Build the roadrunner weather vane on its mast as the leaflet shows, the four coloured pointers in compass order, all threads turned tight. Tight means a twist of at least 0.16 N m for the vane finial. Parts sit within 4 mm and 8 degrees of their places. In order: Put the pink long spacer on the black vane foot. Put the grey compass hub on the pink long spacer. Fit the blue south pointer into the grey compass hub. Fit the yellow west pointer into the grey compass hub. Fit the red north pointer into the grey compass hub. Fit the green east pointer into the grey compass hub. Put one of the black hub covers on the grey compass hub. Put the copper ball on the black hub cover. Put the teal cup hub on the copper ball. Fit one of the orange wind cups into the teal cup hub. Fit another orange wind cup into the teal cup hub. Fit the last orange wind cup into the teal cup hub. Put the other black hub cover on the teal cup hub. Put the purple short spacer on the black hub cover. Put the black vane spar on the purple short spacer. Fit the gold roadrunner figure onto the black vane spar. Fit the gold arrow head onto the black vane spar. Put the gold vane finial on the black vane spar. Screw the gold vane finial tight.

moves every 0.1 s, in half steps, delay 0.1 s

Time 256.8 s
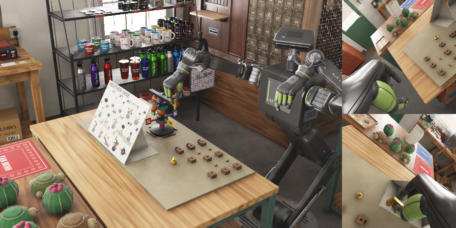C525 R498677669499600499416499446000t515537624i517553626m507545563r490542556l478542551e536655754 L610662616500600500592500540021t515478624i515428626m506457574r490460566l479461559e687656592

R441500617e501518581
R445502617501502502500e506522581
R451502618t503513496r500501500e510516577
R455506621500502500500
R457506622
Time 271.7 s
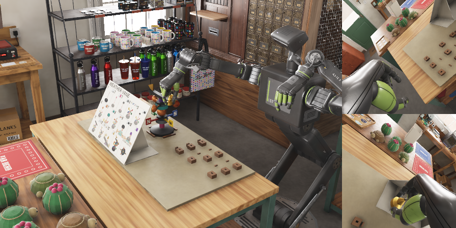C525 R495676671499600498415498447010t515530624i515566625m507545563r490542556l478542551e536656753 L610662616500600500592500540021t515478624i515428626m506457574r490460566l479461559e687656592

R478454620
R479470625500504500500e509500589
R479484627500504500500e514504592
R478494629502504500500
R479502625502504500500
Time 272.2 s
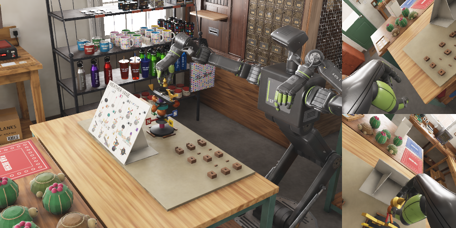C525 R489667704498600499413498450010t515530624i515566625m507545563r490542556l478542551e538655776 L610662616500600500592500540021t515478624i515428626m506457574r490460566l479461559e687656592

R483522611500504500500
R486544591500504500500
R491564560
R497572530
R501560511
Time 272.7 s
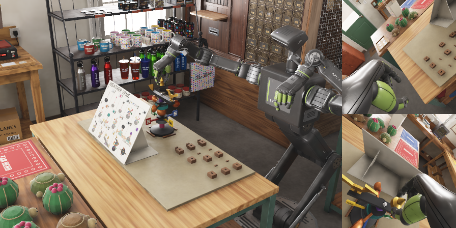C525 R484678727498600499412498453010t515530624i515566625m507545563r490542556l478542551e543664796 L610662617500600500592500540021t515478624i515428626m506457574r490460566l479461559e687656592

R504536501t503515495r500501500
R504514499
hold
hold
R502496499
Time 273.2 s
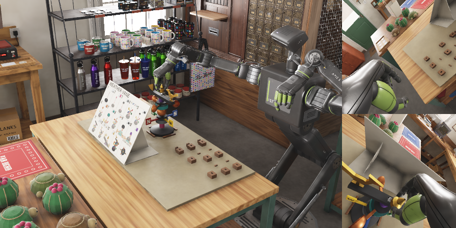C525 R484686728498600499412498453010t516530624i515566625m507545563r490543556l478542551e545668800 L610662616500600500592500540021t515478624i515428626m506457574r490460566l479461559e687656592

hold
hold
R503496497
hold
hold
hold
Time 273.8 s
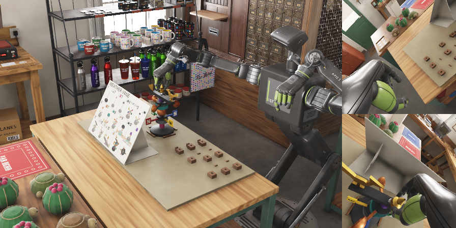C525 R484686727498600499412498453010t516530624i515566625m507545563r490543556l478542551e544668799 L610662616500600500592500540021t515478624i515428626m506457574r490460566l479461559e687656592

R502494492500500502500
R502490484497500503500
R503490486497500503500
hold
hold
hold
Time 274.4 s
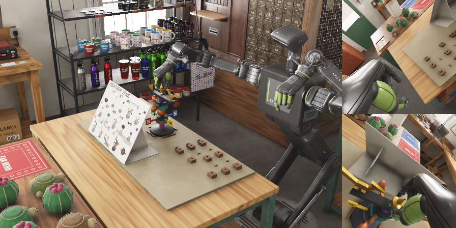C525 R484685725496600498412496453010t516530624i515566625m507545563r490543556l478542551e544668798 L610662616500600500592500540021t515478624i515428626m506457574r490460566l479461559e687656592

R502498500t501515496
hold
R502498500
R501498502
hold
hold
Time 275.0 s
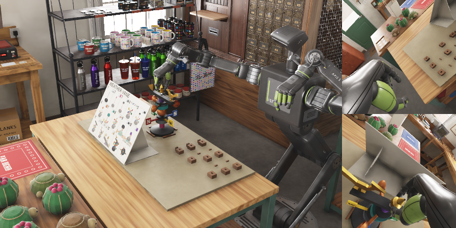C525 R484685725496600498412496453010t516530624i515566625m507545563r490543556l478542551e544668798 L610662616500600500592500540021t515478624i515428626m506457574r490460566l479461559e687656592

hold
R502500500
R502504499
R502508499
R502506500
R504504501
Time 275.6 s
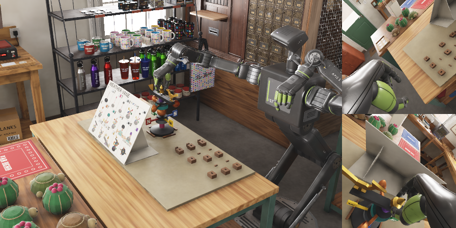C525 R484686725496600498412496453010t516530624i515566625m507545563r490543556l478542551e544668798 L610662616500600500592500540021t515478624i515428626m506457574r490460566l479461559e687656592

R504502501
Re503492503
R502500500
hold
hold
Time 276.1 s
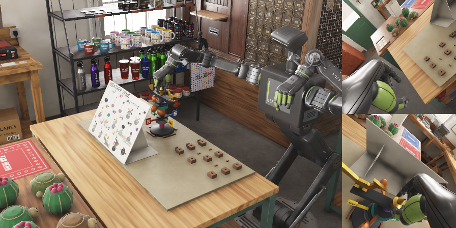C525 R484688725496600498412496453010t515530624i515566625m507545563r490543556l478542551e545668799 L610662616500600500592500540021t515478624i515428626m506457574r490460566l479461559e687656592

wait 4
R503496503
hold
hold
Rt501510497i502490497m500500501r500500501l500500501
Rt500499500i500501500m500500502
Rt499495500i500505500m500500503r500499502l500499502
Rt495496500i504503500r500499502
Rt489499500i510500500m500500502r500499502l501499502
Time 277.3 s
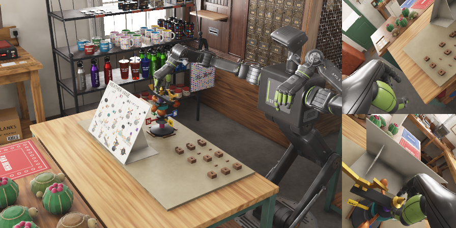C525 R484688725496600498412496453015t515527624i515570625m507544565r490542558l478541552e545668799 L610662616500600500592500540021t515478624i515428626m506457574r490460566l479461559e687656592

Rt486505500i514495500m500500502r500500502
R502498499t487507500i512493500r500500502
Rt495509500i505492499m500500502l500500501
Rt504511499i498490498r500500501
Rt510513498i494488497r500500501l500500501
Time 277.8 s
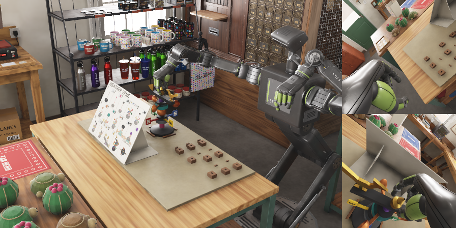C525 R484688725496600498412496453004t499534624i530562624m507544568r490541561l478540555e545668799 L610662616500600500592500540021t515478624i515428626m506457574r490460566l479461559e687656592

Rt511508499
Rt511508499i495491497
Ri495491497m500500501r500500501
Rt511508498i494491497
Rt512509497i493491496
Rt513510497i493491496l501500501
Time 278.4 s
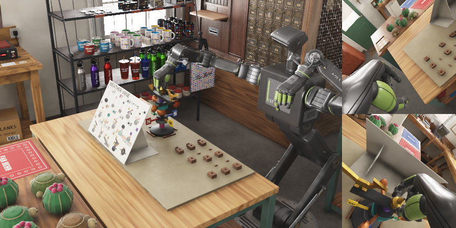C525 R484688725496600498412496453004t503534624i527562625m507544569r490541562l478540555e545668799 L610662616500600500592500540021t515478624i515428626m506457574r490460566l479461559e687656592

Rt512511496i493490496
Rt512512496i495489496
Ri496488497
Rt505500500i497500500
Rt502497500i498502500
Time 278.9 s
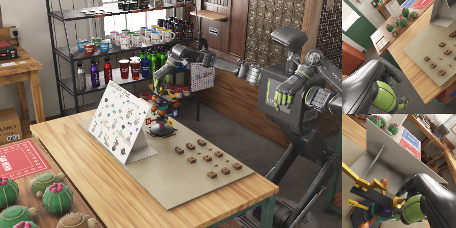C525 R484688725496600498412496453010t513530624i517567625m507544570r490541562l479540556e545668799 L610662616500600500592500540021t515478624i515428626m506457574r490460566l479461559e687656592

Rt501495500i500503500
Rt498497499i502502499
Rt492499500i508500500
Rt486504500i513497500
Rt485507500i513493500
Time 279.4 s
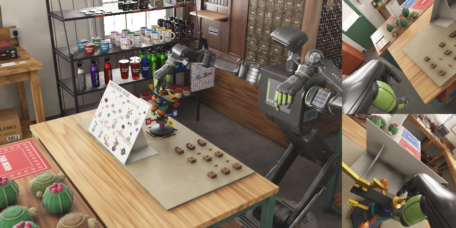C525 R484688725496600498412496453016t513526624i518570625m507544570r490541562l479540556e545668799 L610662616500600500592500540021t515478624i515428626m506457574r490460566l479461559e687656592

Rt492508499i508492499
Rt500510499i500491498
Rt508512499i495489498
Rt510512499i494488497
Rt511508500i495491498
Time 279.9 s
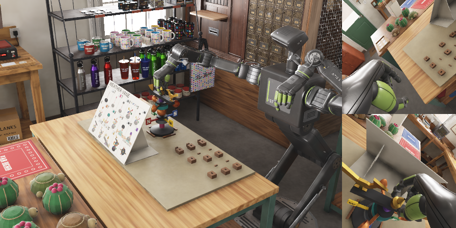C525 R484688725496600498412496453002t501536624i529561624m507544570r490541562l479540556e545668799 L610662616500600500592500540021t515478624i515428626m506457574r490460566l479461559e687656592

Rt511508499i495491497
Rt512508498i494492496
Rt512509497i493491496
Rt512509497i493491496
Rt512510496i493490496
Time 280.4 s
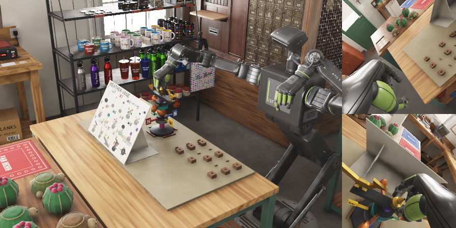C525 R484688725496600498412496453006t505533624i525564625m507544570r490541562l479540556e545668799 L610662616500600500592500540021t515478624i515428626m506457574r490460566l479461559e687656592

Rt512512496
Rt511513496i496488496
hold
Rt503499500i498501500
Rt501496500i499504500
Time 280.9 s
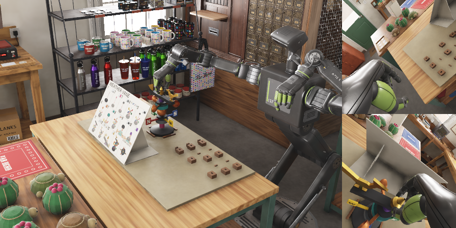C525 R484688725496600498412496453010t514530624i516567625m507544570r490541562l479540556e545668799 L610662616500600500592500540021t515478624i515428626m506457574r490460566l479461559e687656592

Rt500496500i501503500
Rt494498500i505501500
R502498500t488501500i511498500
Rt485506500i514494500
Rt489508500i511493500
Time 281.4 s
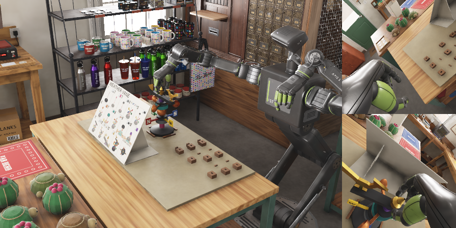C525 R484688725496600498412496453015t509527624i521570625m507544570r490541562l479540556e545668799 L610662616500600500592500540021t515478624i515428626m506457574r490460566l479461559e687656592

Rt497509499i503492499
Rt505511499i496489498
Rt510512498i494488497
Rt511508499
Rt511508499i495491497
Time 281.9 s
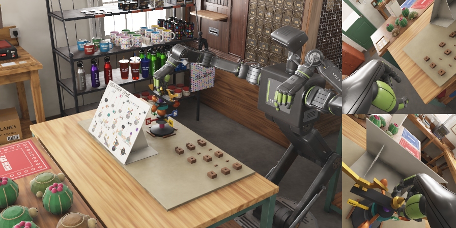C525 R484688725496600498412496453002t501536624i529561625m507544570r490541562l479540556e545668799 L610662616500600500592500540021t515478624i515428626m506457574r490460566l479461559e687656592

Ri494491497
Rt511508498i493491496
Rt512509497i493491496
Rt513510496i494490496
Rt512511496i494489496
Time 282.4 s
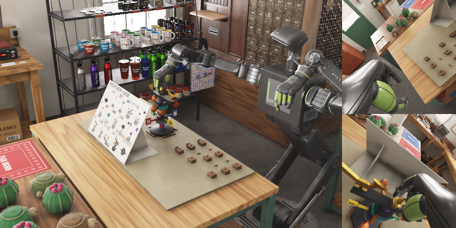C525 R484688725496600498412496453007t505532624i524564625m507544570r490541562l479540556e545668799 L610662616500600500592500540021t515478624i515428626m506457574r490460566l479461559e687656592

Rt511512496i495488496
Rt509514496
Rt503500500i497500500
Rt501497500i499503500
Rt500496499i500504499
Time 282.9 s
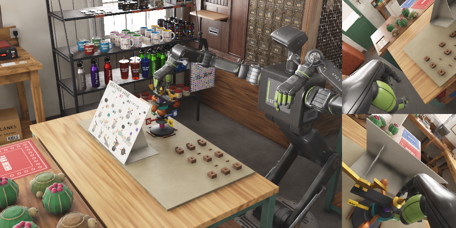C525 R484688725496600498412496453011t516530624i515568625m507544570r490541562l479540556e545668799 L610662616500600500592500540021t515478624i515428626m506457574r490460566l479461559e687656592

Rt496497499i503502499
Rt490500500i509499500
Rt485504500i513495500
Rt486507500i513493500
Rt494508500i507492500
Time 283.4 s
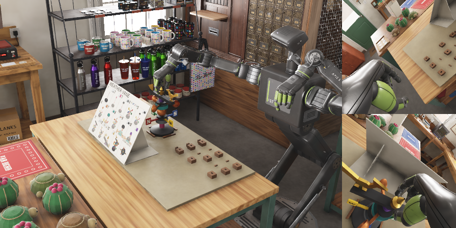C525 R484688725496600498412496453014t506527624i524569625m507544570r490541562l479540556e545668799 L610662616500600500592500540021t515478624i515428626m506457574r490460566l479461559e687656592

Rt502510500i499491499
Rt509513499i494488497
Rt510512498i494488496
Rt511508499i495491497
Ri494492497
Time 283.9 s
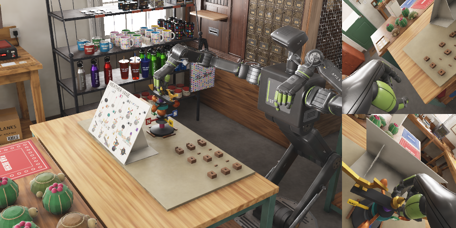C525 R484688725496600498412496453001t501536624i529560624m507544570r490541562l479540556e545668799 L610662616500600500592500540021t515478624i515428626m506457574r490460566l479461559e687656592

Rt511508498i493492497
Rt512509497i493492496
Rt513510496i494491496
Rt512511496i494490496
Rt511512496i495489496
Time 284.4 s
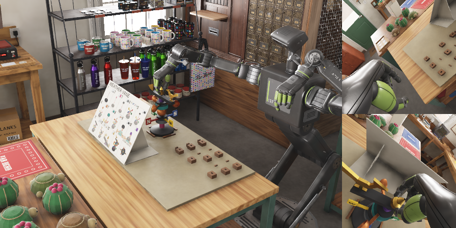C525 R484688725496600498412496453008t509531624i522565625m507544570r490541562l479540556e545668799 L610662616500600500592500540021t515478624i515428626m506457574r490460566l479461559e687656592

Rt509513496i496488496
hold
Rt501498500i498502500
Rt500495500i500504500
Rt498495500i502504500
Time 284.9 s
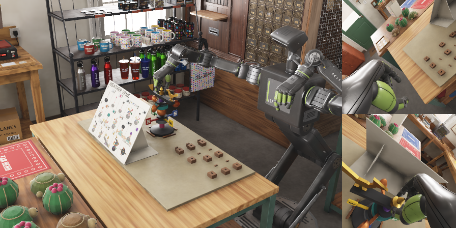C525 R484688725496600498412496453012t516529624i515568625m507544570r490541562l479540556e545668799 L610662616500600500592500540021t515478624i515428626m506457574r490460566l479461559e687656592

Rt493498500i507501500
Rt487503500i512497500
Rt485507500i513494500
Rt490508500i509493500
Rt499509499i502491499
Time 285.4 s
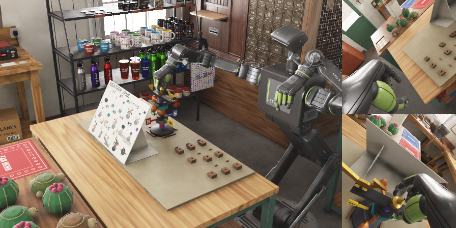C525 R484688725496600498412496453010t501530625i529567625m507544570r490541562l479540556e545668799 L610662616500600500592500540021t515478624i515428626m506457574r490460566l479461559e687656592

Rt507512499i496489498
Rt510513498i494488497
R502498500t511508499i495491497
Ri495492497
Rt511507499i494492497
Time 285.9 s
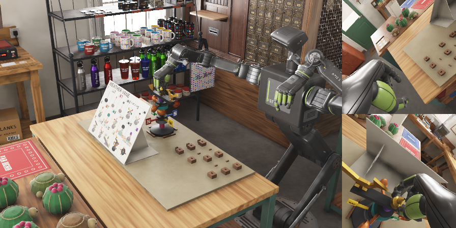C525 R484688725496600498412496453002t502536624i528561625m507544570r490541562l479540556e545668799 L610662616500600500592500540021t515478624i515428626m506457574r490460566l479461559e687656592

Rt512508498i494492497
Rt512509497i494491496
Rt512510496i494490496
Rt511511496i494490496
Rt510512496i495489496
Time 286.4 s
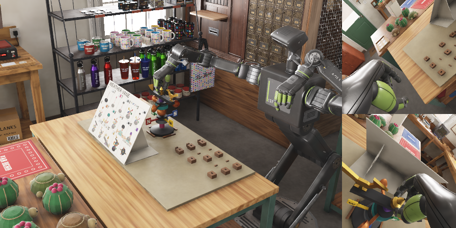C525 R484688725496600498412496453008t510531624i521565625m507544570r490541562l479540556e545668799 L610662616500600500592500540021t515478624i515428626m506457574r490460566l479461559e687656592

hold
Rt503499500i498501500
Rt501496500i499504500
Rt500496500i500504500
Rt496497500i504502500
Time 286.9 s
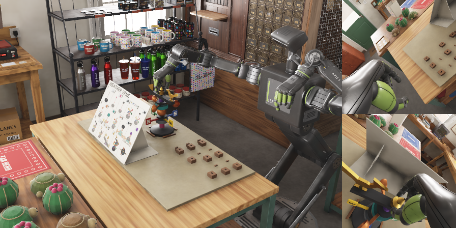C525 R484688725496600498412496453014t515528624i515569625m507544570r490541562l479540556e545668799 L610662616500600500592500540021t515478624i515428626m506457574r490460566l479461559e687656592

Rt489501500i510499500
Rt485505500i514495500
Rt487507500i512493500
Rt495509499i505492499
Rt504511499i498490498
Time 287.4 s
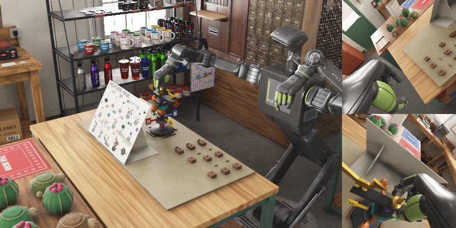C525 R484688725496600498412496453008t499531625i531565625m507544570r490541562l479540556e545668799 L610662616500600500592500540021t515478624i515428626m506457574r490460566l479461559e687656592

Rt510513498i494488497
Rt511508499
Rt511508499i495492497
Ri494492497
Rt511508498i493492497
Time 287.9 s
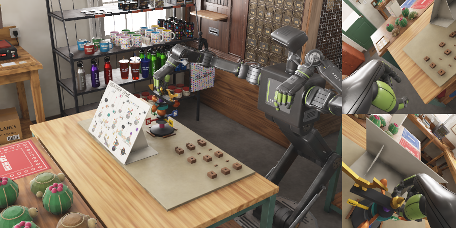C525 R484688725496600498412496453003t503535624i528561625m507544570r490541562l479540556e545668799 L610662616500600500592500540021t515478624i515428626m506457574r490460566l479461559e687656592

Rt512509497
Rt513510496i494491496
Rt512511496i494490496
Rt511512496
Rt509513496i496488496
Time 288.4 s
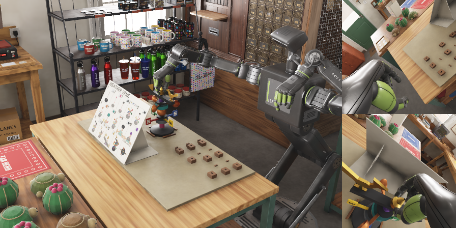C525 R484688725496600498412496453009t511531624i519566625m507544570r490541562l479540556e545668799 L610662616500600500592500540021t515478624i515428626m506457574r490460566l479461559e687656592

Rt504500500i497500500
Rt502497500i498503500
Rt501496500i499504500
Rt498497500i502503500
Rt492499500i508500500
